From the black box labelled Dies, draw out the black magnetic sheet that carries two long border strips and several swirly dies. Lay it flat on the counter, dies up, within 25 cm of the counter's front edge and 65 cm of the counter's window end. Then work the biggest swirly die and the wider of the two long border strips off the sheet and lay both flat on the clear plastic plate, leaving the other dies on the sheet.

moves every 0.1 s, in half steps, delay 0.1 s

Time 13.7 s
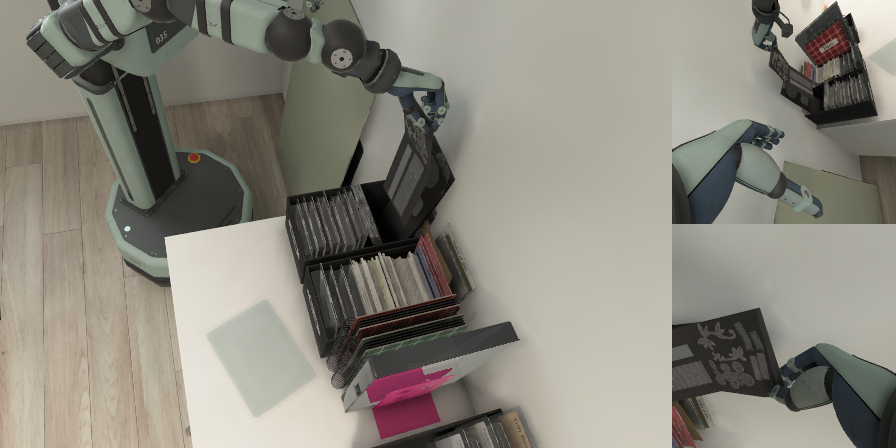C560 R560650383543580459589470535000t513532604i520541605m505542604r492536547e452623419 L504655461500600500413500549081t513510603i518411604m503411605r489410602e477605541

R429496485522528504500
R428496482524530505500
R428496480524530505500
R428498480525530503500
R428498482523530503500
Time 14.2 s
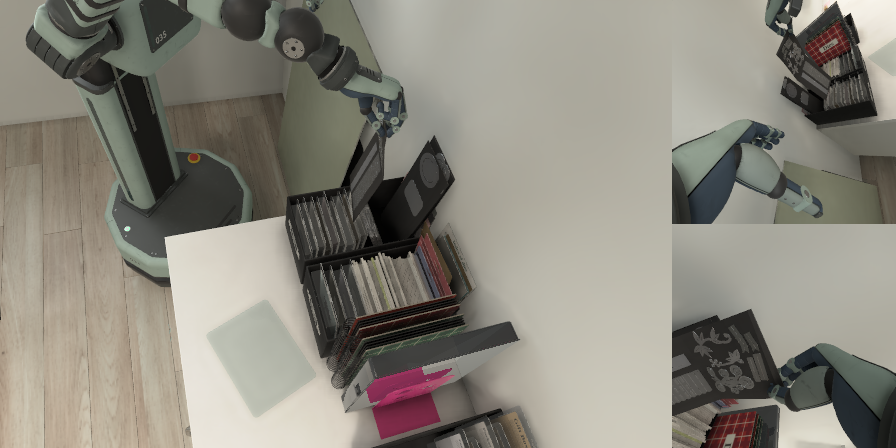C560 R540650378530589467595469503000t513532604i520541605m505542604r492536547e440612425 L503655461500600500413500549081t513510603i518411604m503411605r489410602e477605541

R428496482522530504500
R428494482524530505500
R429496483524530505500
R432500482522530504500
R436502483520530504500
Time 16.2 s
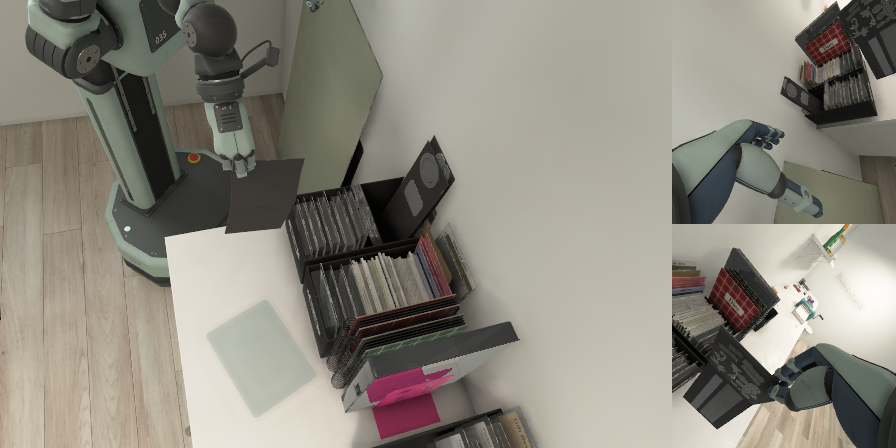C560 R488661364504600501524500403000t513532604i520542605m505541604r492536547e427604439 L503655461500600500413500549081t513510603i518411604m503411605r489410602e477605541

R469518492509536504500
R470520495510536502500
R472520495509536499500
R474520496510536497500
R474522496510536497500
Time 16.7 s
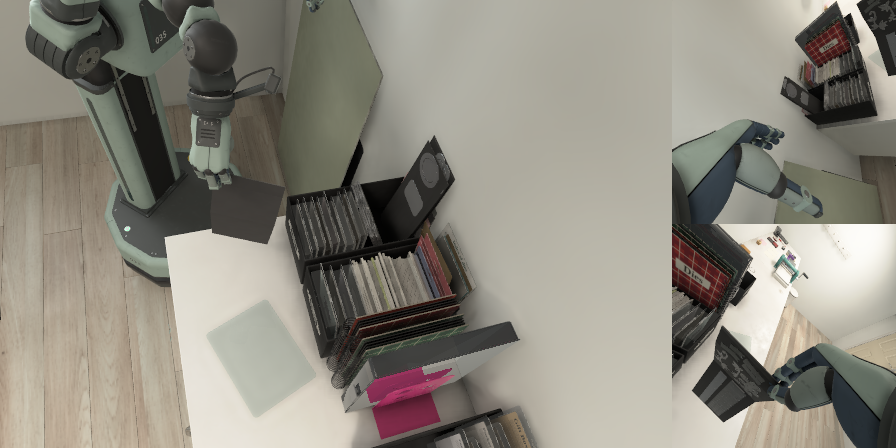C560 R481667362504600509490509401000t513532604i520542605m505541604r492536547e430606438 L503655461500600500413500549081t513510603i518411604m503411605r489410602e477605541

R475522497510534496500t502511496m500498498
R478524500511534494500
R480526501512536492500
R481526499512536492500
R481524499512534492500
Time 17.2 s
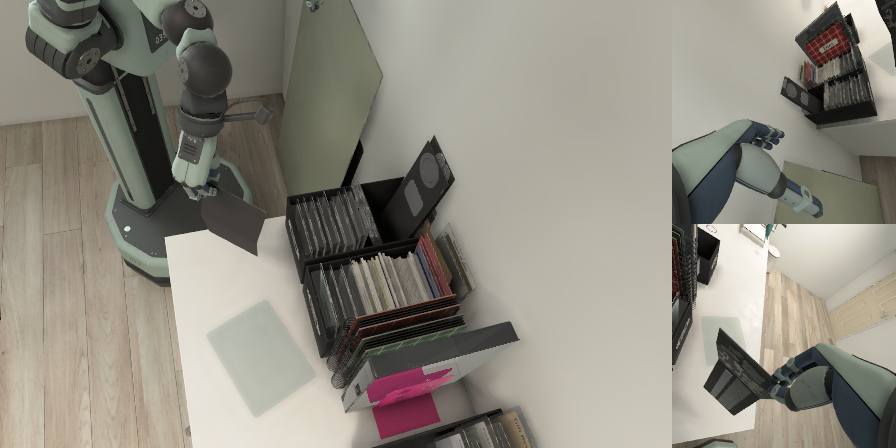C560 R475674362515598516459521411000t513532604i520542605m505541603r492536547e430606432 L503655461500600500413500549081t513510603i518411604m503411605r489410602e477605541

R482526502511532489500
R483528504511534489500
R484526502511534489500
R482526502511534489500
R483526504513532488500
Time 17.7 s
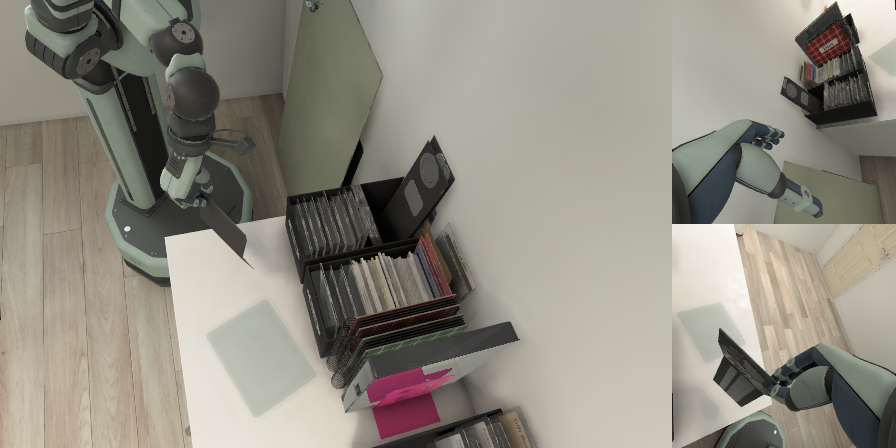C560 R471683362531593520434536434000t513532604i520542605m505541603r492536547e425606421 L503655461500600500413500549081t513510603i518411604m503411605r489410602e477605541

R484526502513534488500
R484526502511534489500
R483526504511532489500
R483524504511534489500
R483524504511532489500e476506467
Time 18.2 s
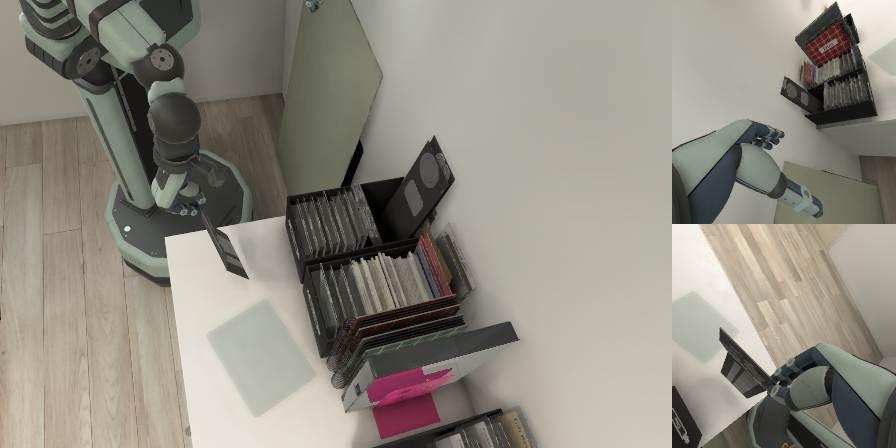C560 R468690362546587518423549459000t513532604i520542605m505542603r492536547e419606413 L503655461500600500413500549081t513510603i518411604m503411605r489410602e477605541

R486524503510530491500t501510496m499498500
R488518504507524492500
R492512503505516493500
R496504505503508497500
R499500504
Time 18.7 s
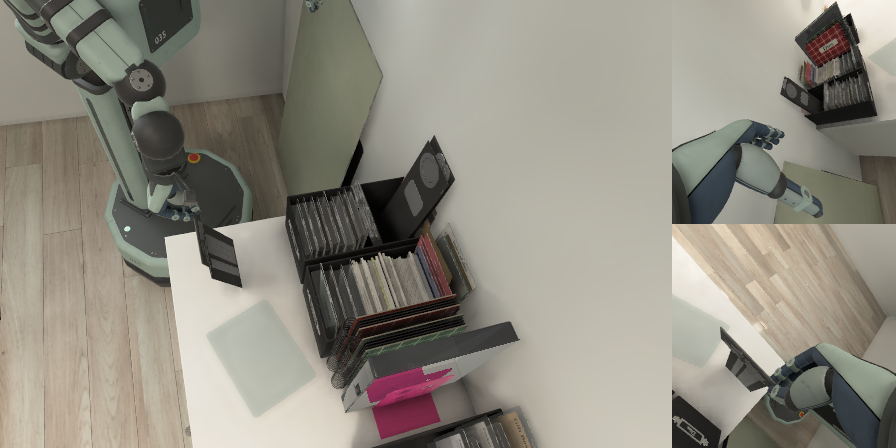C560 R466695362556582513420557481000t513531604i520542605m505542604r492536547e413607405 L503655461500600500413500549081t513510603i518411604m503411605r489410602e477604541

hold
hold
hold
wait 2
R499500502
hold
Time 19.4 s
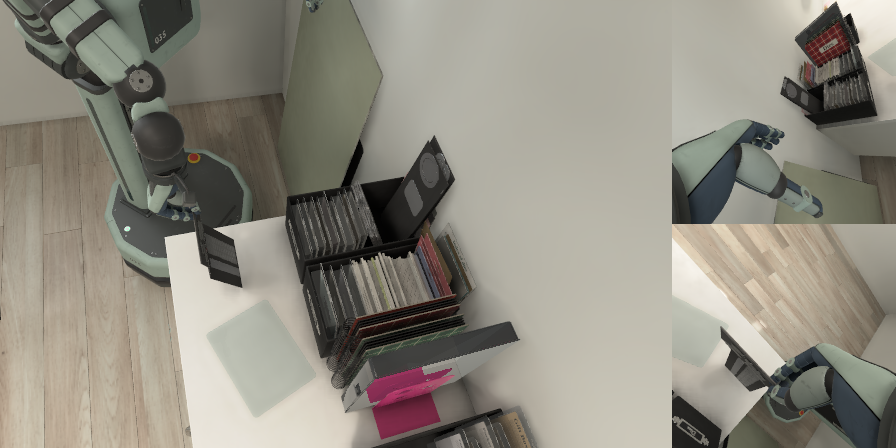C560 R466695362555582514420557481000t513531604i520542605m504542604r492536547e413608405 L503655461500600500413500549081t513510603i518411604m503411605r489410602e477604541

hold
hold
R492516499500500496500
R481534493501500492500
R473552487503500486500
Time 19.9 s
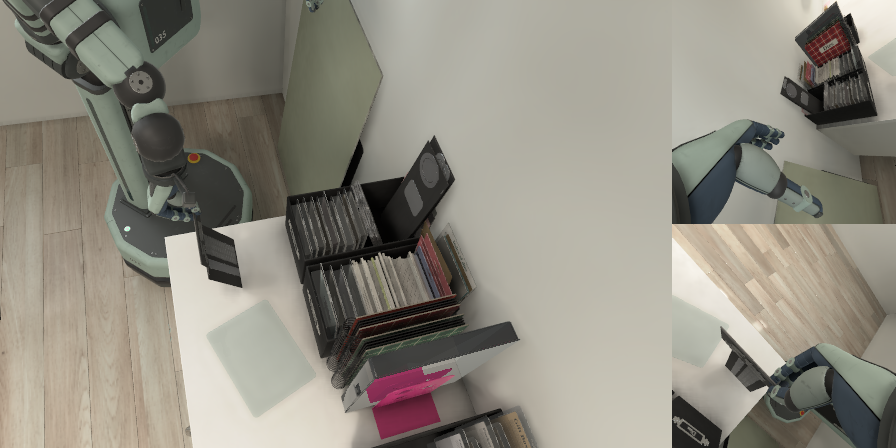C560 R465696362556582513421558481000t513531604i520542605m504542604r492536547e412608404 L503655461500600500413500549081t513510603i518411604m503411605r489410602e477604541

R465566484505500483500
R464574482503500482500
R464574482502500484500
R467572485504500484500
R468570488503500486500
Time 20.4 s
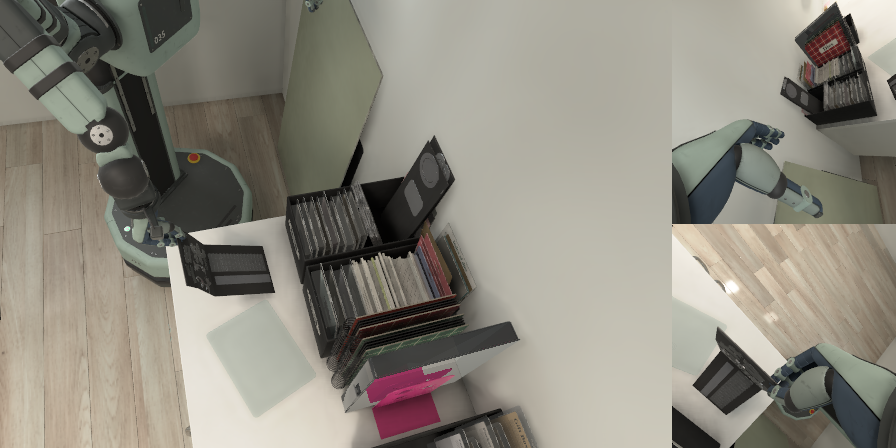C560 R457714357567572516430569483000t513532604i520542605m504542604r492536547e403615391 L503655461500600500413500549081t513510603i518411604m503411605r489410602e477605541

R471566491501500487500
R473566492502500490500
R477566493500500494500t501509497m500496498
R479566494500502494500
R481564495500502494500
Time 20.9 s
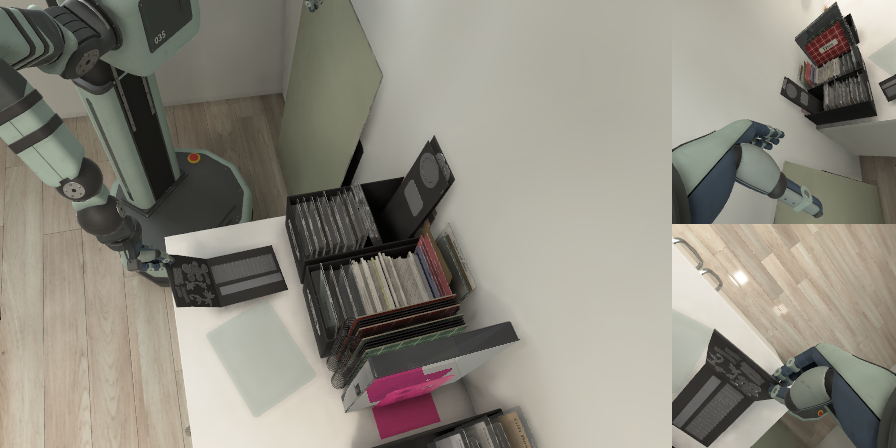C560 R450733353574565518437576485000t512532603i520542605m505543604r492536547e398627379 L503655461500600500413500549081t513510603i518411604m503411605r489410602e477605541

R481562495501500496500
R483554495
R486544497499500497500
R491536501
R493530502m500495497
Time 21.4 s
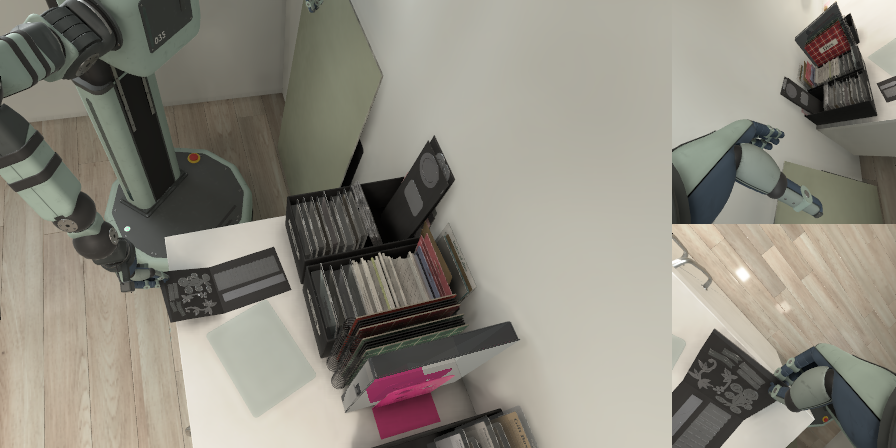C560 R445749351576562519440579486000t512533603i520542605m505543605r492536547e396638371 L503655461500600500413500549081t513510603i518411604m503411605r489410602e477605541

R496516500
hold
hold
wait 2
R496498500
R494500500
